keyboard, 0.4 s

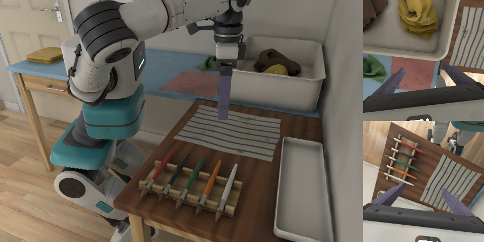R 107 328 661, 0 100 0, 12 0 99, 128. L 168 328 1157, 0 100 0, -12 0 -99, 128. Base. Camera 516, -1 50 86, 100 1 0

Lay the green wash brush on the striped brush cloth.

B 0 0 -11.5
